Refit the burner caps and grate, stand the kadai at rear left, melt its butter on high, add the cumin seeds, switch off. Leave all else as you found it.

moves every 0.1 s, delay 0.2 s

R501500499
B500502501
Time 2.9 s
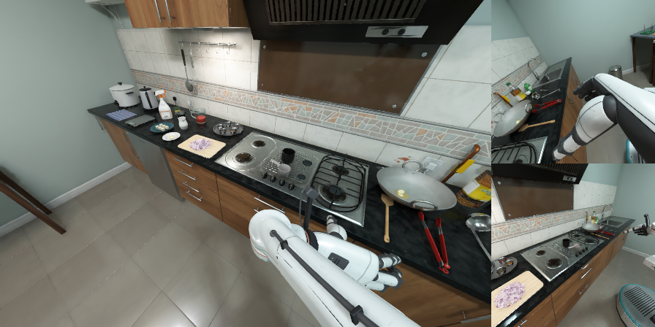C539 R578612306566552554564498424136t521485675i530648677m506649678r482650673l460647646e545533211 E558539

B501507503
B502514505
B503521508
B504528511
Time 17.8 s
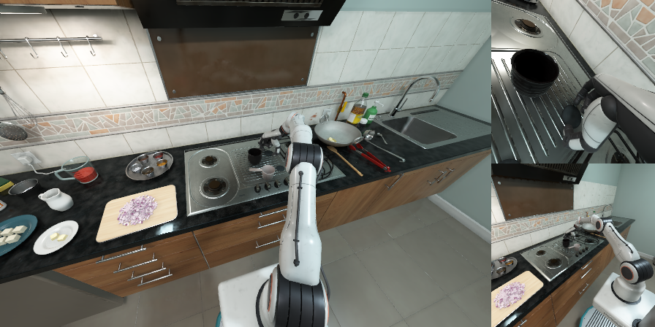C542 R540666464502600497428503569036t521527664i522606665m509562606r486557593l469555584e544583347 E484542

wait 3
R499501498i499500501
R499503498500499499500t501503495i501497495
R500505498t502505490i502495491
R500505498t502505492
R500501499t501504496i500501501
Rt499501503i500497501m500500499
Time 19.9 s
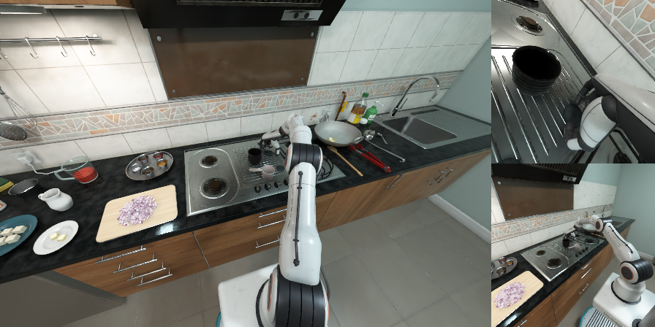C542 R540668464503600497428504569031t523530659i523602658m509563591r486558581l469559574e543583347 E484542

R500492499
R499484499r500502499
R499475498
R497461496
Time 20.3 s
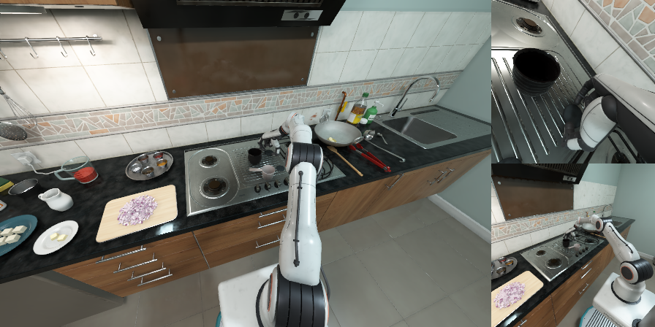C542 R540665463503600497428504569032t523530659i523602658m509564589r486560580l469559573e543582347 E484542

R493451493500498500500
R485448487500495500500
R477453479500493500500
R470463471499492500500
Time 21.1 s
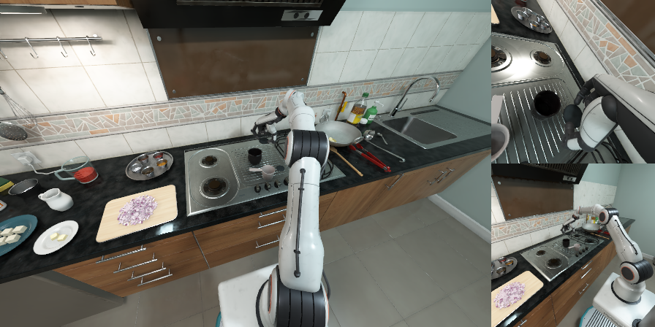C542 R524634450504600499418503557032t523530658i523602658m509564589r486561580l469559572e535560333 E484542

R458499460499487501500
R459499460498487500500
R458500460498487500500
R457500460499488501500
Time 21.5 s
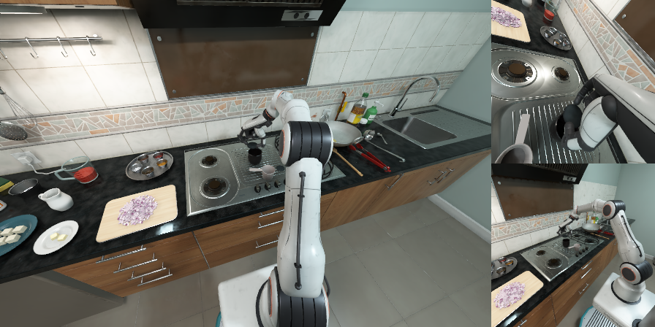C542 R506633434504600500409504541032t523530658i523602658m509564589r486561580l469559572e529550322 E484542

R458499460499488501500
R459499460499488501500
R459500460499487501500
R460502461498488500500
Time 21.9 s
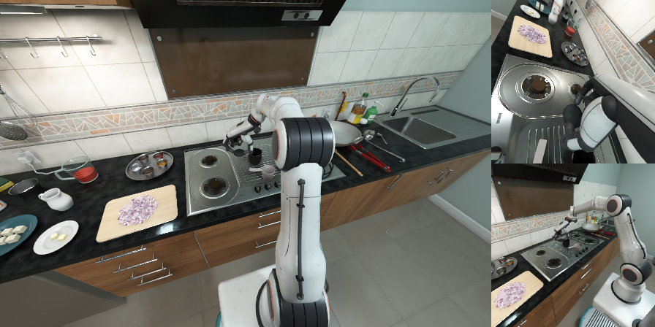C542 R485633415504600501402504522032t523530658i523602658m509564589r486561580l469559572e524544313 E484542

R461505462498488500500
R464515465499489501500
R471526471499491501500
R480536479499494501500
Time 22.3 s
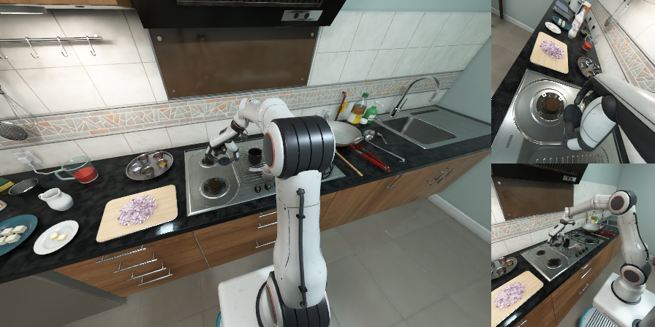C542 R470635402505600500400505506032t523530658i523602658m509564589r486561580l469559572e519541307 E484542

R489540488499497501500
R496532495
R500521498
R501508499501500501500
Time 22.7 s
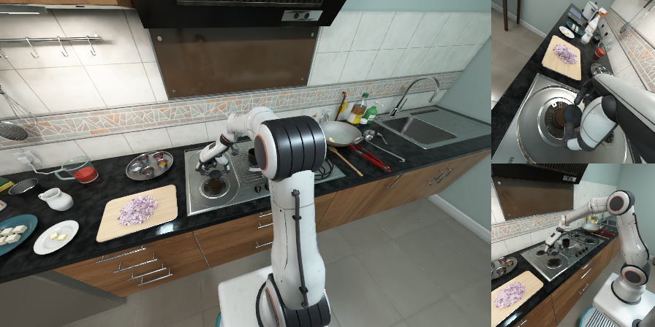C542 R462652394505600499400505498032t523530658i523602658m509564589r486561580l469559572e516543310 E484542

hold
R501499499
hold
Rt501514495
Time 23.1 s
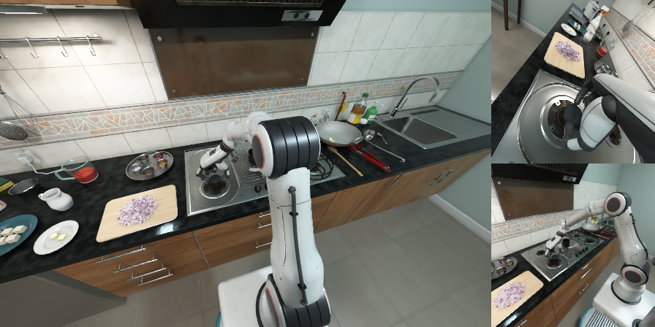C542 R462654394504600500400504498032t523530658i523602658m509564589r486561580l469559572e516544311 E484542

hold
hold
R502499499
hold
hold
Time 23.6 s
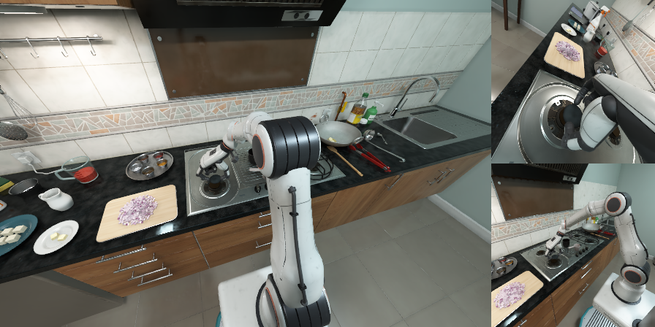C542 R462654394504600500400504498032t523530658i523603658m509564589r486561580l469559572e516544311 E484542

hold
R498507499
R496515499
R496519499
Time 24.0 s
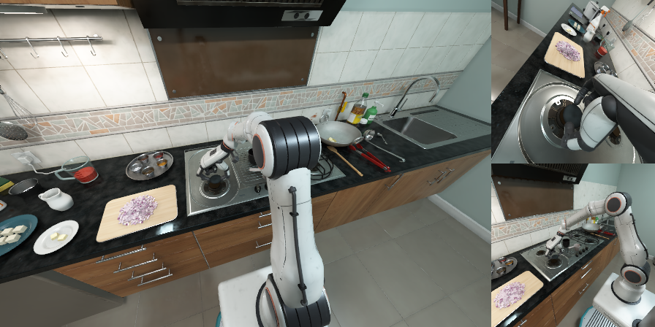C542 R462655394504600500400504498032t523530658i523603658m509564589r486561580l469559572e516544311 E484542

R498516499
R499512499
R500508499
hold
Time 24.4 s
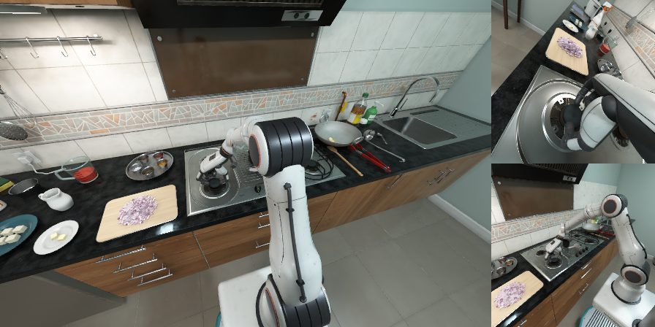C542 R460663394504600500400504498032t523530658i523603658m509564589r486561580l469559572e515546314 E484542

R501500499
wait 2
Rt501507498i501494498
Rt500499500i500499500
Rt499499502i500501502
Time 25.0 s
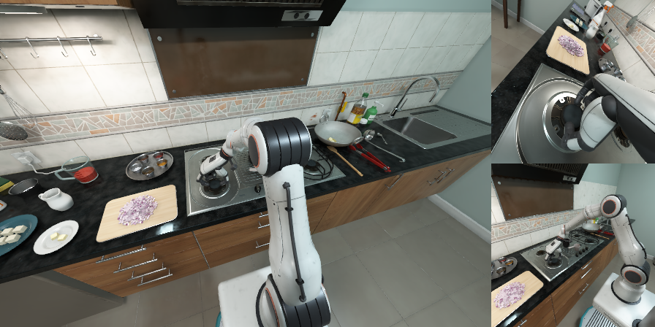C542 R460664394504600500400504498032t523530658i523603658m509564589r486561580l469559572e514546315 E484542

Rt497499503i499502504
Rt498497506i499504507m500499503r500499502l500499502
Rt497496509i499505510m500499508r500500505l500499504
Rt500497507i499503507m500498510r500498505l500498504
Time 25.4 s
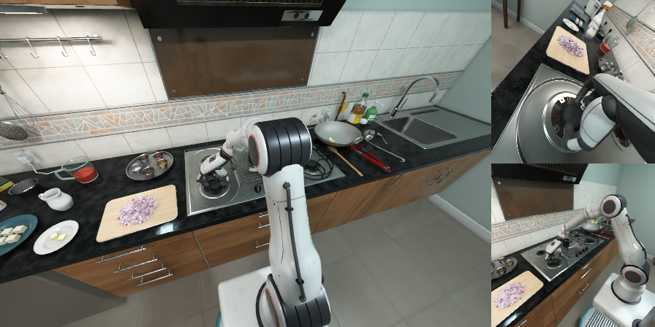C542 R460664394504600500400504498034t521529661i523604662m509564589r486561580l469559573e514546315 E484542

Rt498499503i499501503m500499510r500495506l502496505
Rt500500501m500500507r500497506l501498505
Rt501499500m500500505r500498505
Rl500500503
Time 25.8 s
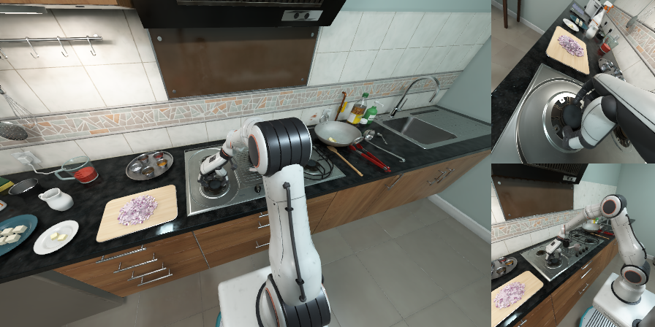C542 R460664394504600500400504498038t520525669i521609670m509562603r486556588l470555580e514546315 E484542

Rr500500503l501500503
hold
Rr500501502l500500502
Rl500500501
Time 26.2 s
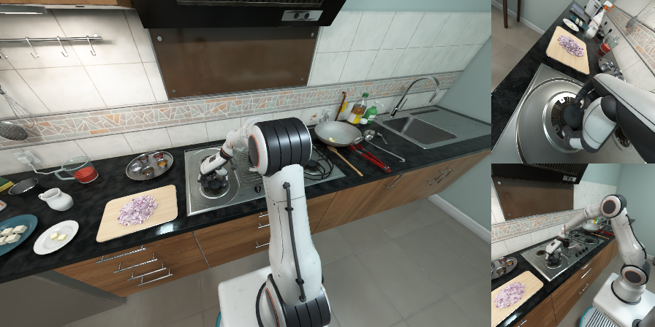C542 R460664394504600500400504498039t521524669i521609670m509561605r486556593l470555584e514546315 E484542

R501494499
R501486499
R503473501
R507460503500501500500
R517456506500504500500
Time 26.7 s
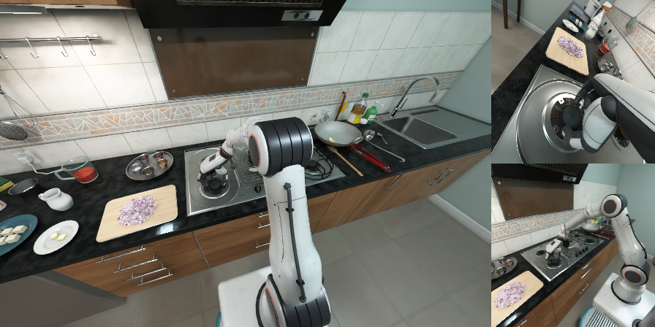C542 R461659394504600500400504498039t521524669i521608670m509561605r486557593l470555584e515545312 E484542

R530463510500507500500
R541475515499510500500t501505492i501495491
R547488518499512500500t501505491
R551497519500512500500t501504491i501496491
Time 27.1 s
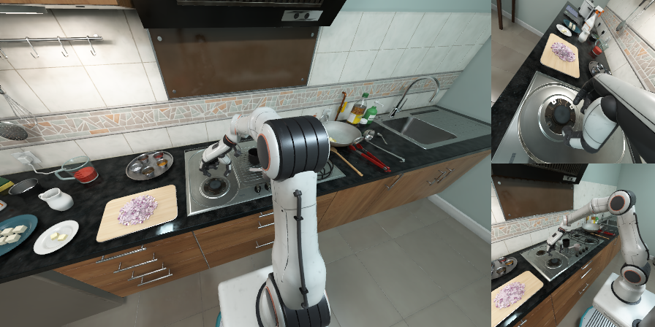C542 R472643398503600500400503508036t522526667i522606667m509561605r486557593l470555584e520541307 E484542

R550500518500512500500t501503496i500501500
R550500518500512499500t500505500i501495499m500500499r500501499l500500499
R550500519500512499500t500500498i501498496m500501501r500500501l501500500
R550500519500512499500t500501501i501497499m500501500r499500500
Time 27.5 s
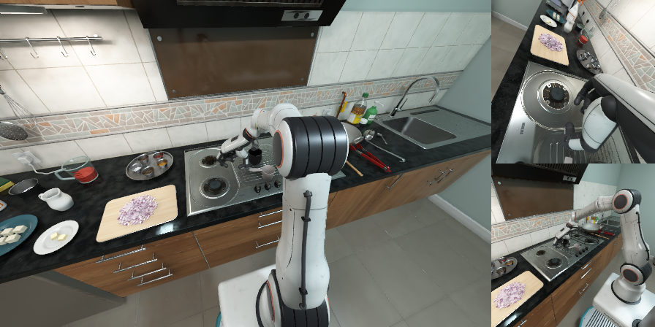C542 R491642405502600499403502524030t523531658i522603661m509561605r486557593l470555584e527541307 E484542

R551500519500512499500t501507498i501494498m500500496r500501497l500501497
R550499518500512499500t500500499i500500499m500499500r500501500l500500501
R550500518501512499500t500503498i500498497m500500498r500500498l500500499
R549499518501512499500t500495498i499505499m500500503r500499502l500500502
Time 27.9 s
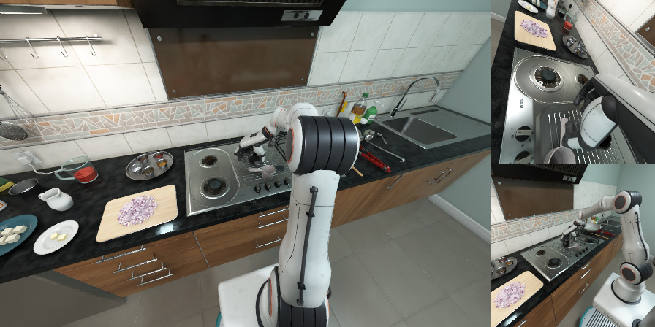C542 R515642414502600498410503543021t523536657i524596657m509562603r486558592l470556583e533543310 E484542

R549499518501512499500l500500501
R549502518500512499500m500500502r500500502
R548506518500512499500
R543516516501510499500
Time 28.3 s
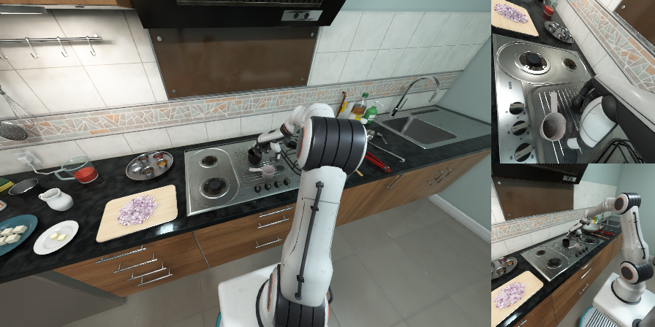C542 R534642421501600498418502557028t523532655i523601656m509562605r486557593l470556584e539546314 E484542

R533527512501508499500
R522535508501505499500
R511538504501503499500
R504533500
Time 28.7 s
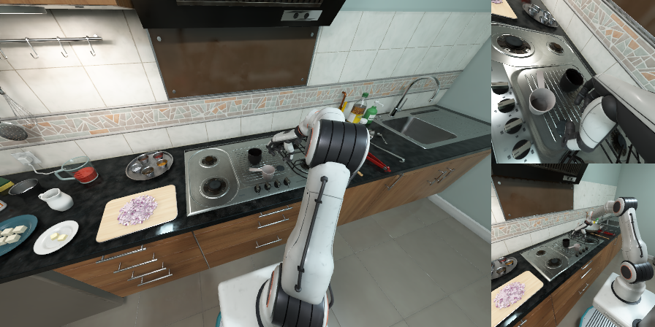C542 R551651427501600497427503568029t523531655i523601656m509562605r486557594l470556585e545551321 E484542

R500522499
R499511499
hold
hold
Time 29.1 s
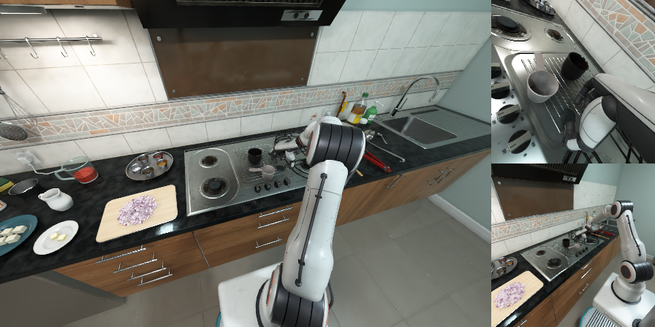C542 R553663428502600498428503569029t523531655i523601656m509562605r486557594l470556585e547554324 E484542

hold
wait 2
R499499499
R498499498
hold
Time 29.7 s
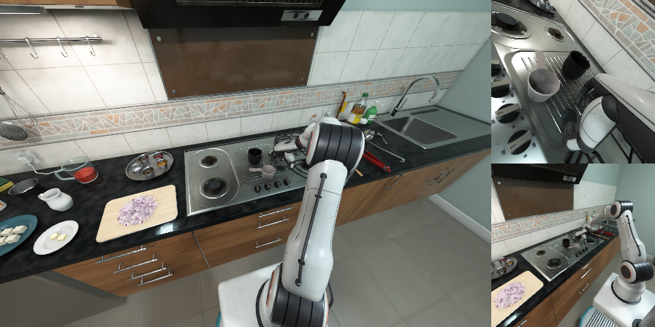C542 R553664428502600498428503569029t523531655i523601656m509562605r486557594l470556585e547554324 E484542

hold
hold
R501500499
R501502498
R501503497
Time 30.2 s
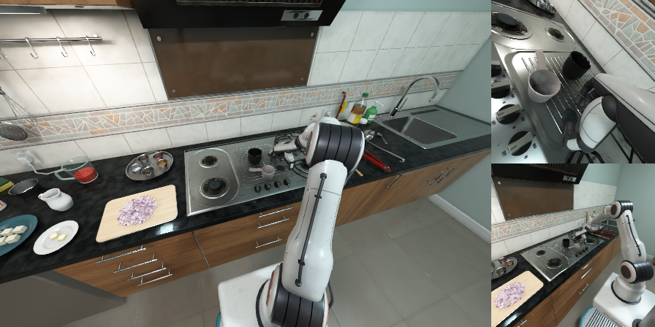C542 R552664428502600498428503569029t523531655i523601656m509562605r486557594l470556585e547554324 E484542

R501503496
R501503497
R501504497
R501504497
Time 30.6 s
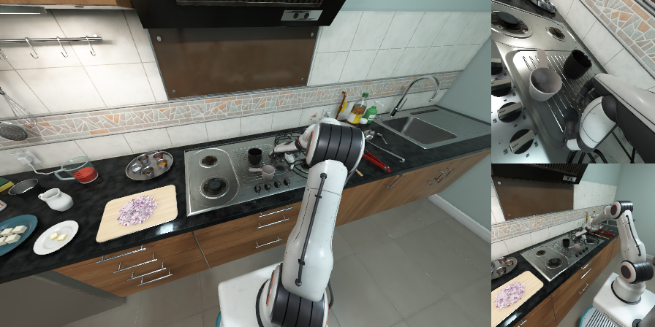C542 R553665427502600498428503569029t523531655i523601656m509562605r486557594l470556585e547554324 E484542

R500504498
R500504499
R499504499
R500504499
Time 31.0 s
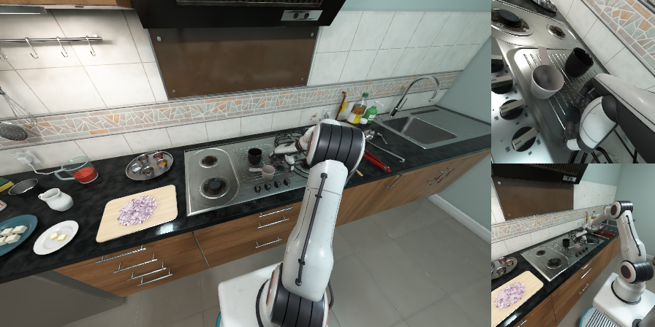C542 R553668427502600498428503569029t523531655i523601656m509562605r486557594l470556585e547555324 E484542

R499504498
R500504498
R500498498
Ri500501502
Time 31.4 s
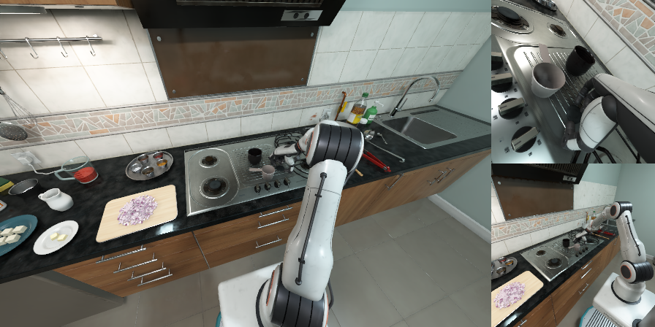C542 R553669427502600498428503569029t523531655i523601656m509562605r486557594l470556585e548555325 E484542

hold
hold
hold
hold
R499500499
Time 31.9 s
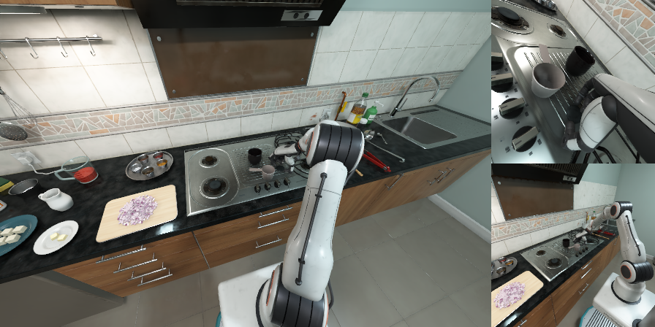C542 R553669427502600498428503569029t523531655i523601657m509562605r486557594l470556585e547555325 E484542

R499501499t501503500i500497500
Rt501505500i500495500
R500502498
R500502498500501499500t501506500i501495500
Rt500501499i500499500
Rt500503498i500497499m500500498r500500498l501500498
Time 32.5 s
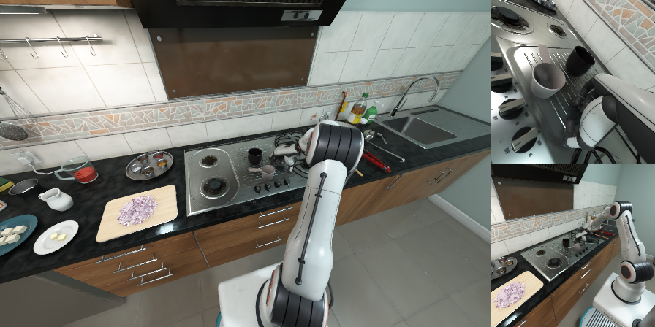C542 R553669427502600498428503570023t524535655i524598656m509562605r486557594l470556585e547555324 E484542

Rt500505498i501495499m500499495r500500496l501501496
Ri501495499r500500496
Rm500500495r500500496l501501496
Rm500500495r500500496l501501497
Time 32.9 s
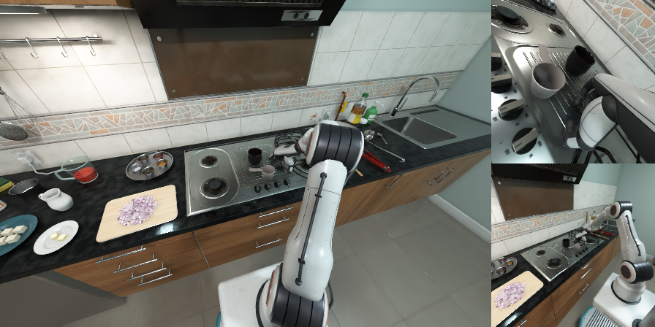C542 R553669427502600498428503570023t524535655i524597656m509561601r486557590l470556581e547555324 E484542

Rm500500496r500500496l500501497
Rt501506498i501494499m500500496r500501496l500500497
R500500499t501510497i501491497m500500496r500501496l500501497
R499499499t501512496i502489496m500501496r500501496l500501497
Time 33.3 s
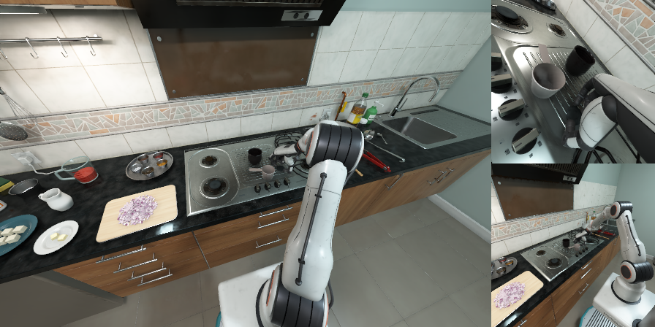C542 R553669427502600498428503570023t524535655i524597656m509561595r486558585l470557576e547555324 E484542

R499498499m500501497r499501497l500501497
R500497499t501513496m500501497r499502498
R500495499m500502498r499502498l500501498
R500492499
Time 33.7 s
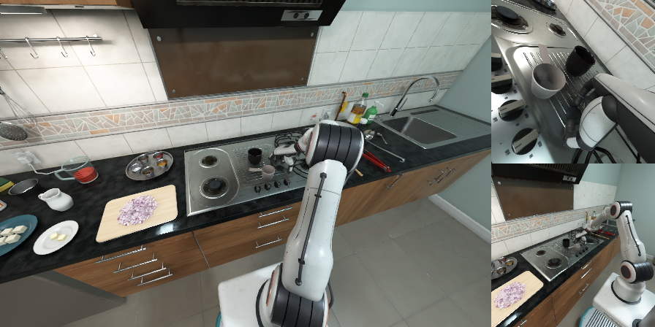C542 R553669427502600498428503570023t524535655i524597656m509562591r486559581l469559573e547555324 E484542

R500486499m500501499r500502499
R499478499
R496465500500501500500
R490455500500503500500
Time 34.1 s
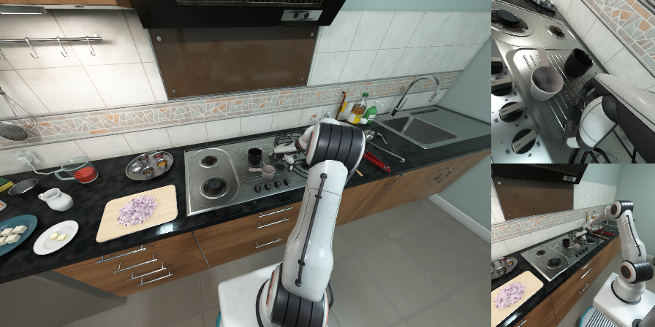C542 R553663427502600498428503570024t524535655i524597656m509564589r486561580l469560572e546553322 E484542

R480453501500508500500
R470459502500512500500
R460470503500514500500
R455479504500516499500
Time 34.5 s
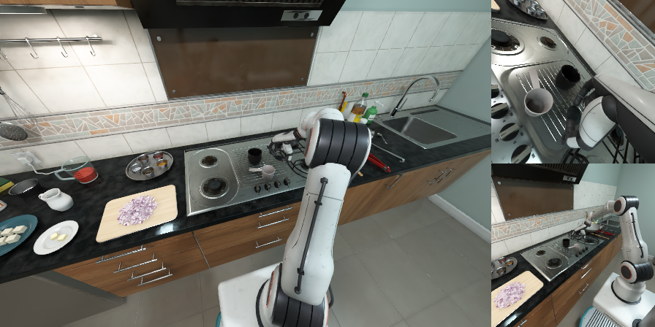C542 R545645428502600498437503577024t524535655i524597656m509564589r486561580l469560572e540546314 E484542

R453488503500518499500
R453493503500518500500
R454496504500517500500
R456497505501516500500
